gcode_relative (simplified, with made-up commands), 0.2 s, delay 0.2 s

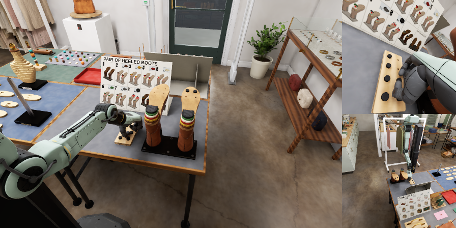R 72 507 18, 0 0 -100, 20 98 0, 9, tips 22 36 128, 24 77 131, 8 52 89, -13 48 80. Base. Camera 500 -42 714, -27 71 -65, 93 36 1

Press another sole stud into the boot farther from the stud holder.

G91 G1 X0.0 Y0.0 Z0.0 A0.0 B0.0 C0.0 S1.3
M100 (index) 1.0 -2.3 0.3
